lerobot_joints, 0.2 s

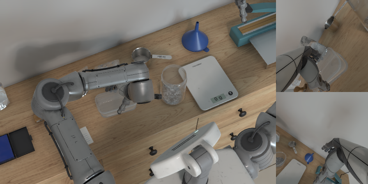R joints 79 86 -23 93 -92 106 -154, 520 -386 433, 0 0 -100, 100 0 0, 104, tips 9 -10 133, 25 112 135, 7 113 135, -11 113 131. L joints 101 32 -92 104 -119 90 -98, 568 30 55, 4 40 -91, -99 10 0, 83, tips 10 0 134, 25 -98 135, 7 -101 135, -11 -102 131. Torso joints 597. Camera -287 297 1591, 48 -20 -86, -41 -91 -2
{"right_j1.pos": 78.7, "right_j2.pos": 85.7, "right_j3.pos": -22.9, "right_j4.pos": 92.7, "right_j5.pos": -92.4, "right_j6.pos": 106.3, "right_j7.pos": -153.7, "right_grip.pos": 100, "right_thumb_x.pos": 8.8, "right_thumb_y.pos": -9.9, "right_thumb_z.pos": 133.1, "right_index_x.pos": 24.9, "right_index_y.pos": 112.2, "right_index_z.pos": 134.9, "right_middle_x.pos": 6.5, "right_middle_y.pos": 112.7, "right_middle_z.pos": 135.4, "right_ring_x.pos": -11.4, "right_ring_y.pos": 113.1, "right_ring_z.pos": 131.4, "left_j1.pos": 100.5, "left_j2.pos": 31.9, "left_j3.pos": -92.4, "left_j4.pos": 104.3, "left_j5.pos": -119.4, "left_j6.pos": 89.6, "left_j7.pos": -97.5, "left_grip.pos": 80, "left_thumb_x.pos": 10.4, "left_thumb_y.pos": -0.3, "left_thumb_z.pos": 133.6, "left_index_x.pos": 25.2, "left_index_y.pos": -98.1, "left_index_z.pos": 135.4, "left_middle_x.pos": 7.3, "left_middle_y.pos": -100.6, "left_middle_z.pos": 135.3, "left_ring_x.pos": -11.1, "left_ring_y.pos": -101.7, "left_ring_z.pos": 131.2, "t1.pos": 596.8}

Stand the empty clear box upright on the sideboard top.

{"right_j1.pos": 78.7, "right_j2.pos": 85.6, "right_j3.pos": -22.9, "right_j4.pos": 92.7, "right_j5.pos": -92.4, "right_j6.pos": 106.3, "right_j7.pos": -153.7, "right_grip.pos": 100, "right_thumb_x.pos": 8.8, "right_thumb_y.pos": -9.9, "right_thumb_z.pos": 133.1, "right_index_x.pos": 24.9, "right_index_y.pos": 112.2, "right_index_z.pos": 134.9, "right_middle_x.pos": 6.5, "right_middle_y.pos": 112.7, "right_middle_z.pos": 135.4, "right_ring_x.pos": -11.4, "right_ring_y.pos": 113.0, "right_ring_z.pos": 131.4, "left_j1.pos": 100.5, "left_j2.pos": 31.9, "left_j3.pos": -92.4, "left_j4.pos": 104.3, "left_j5.pos": -119.5, "left_j6.pos": 89.6, "left_j7.pos": -97.4, "left_grip.pos": 82, "left_thumb_x.pos": 10.5, "left_thumb_y.pos": -0.2, "left_thumb_z.pos": 133.9, "left_index_x.pos": 25.3, "left_index_y.pos": -100.2, "left_index_z.pos": 135.8, "left_middle_x.pos": 7.2, "left_middle_y.pos": -102.7, "left_middle_z.pos": 135.4, "left_ring_x.pos": -11.1, "left_ring_y.pos": -104.0, "left_ring_z.pos": 131.0, "t1.pos": 596.8}
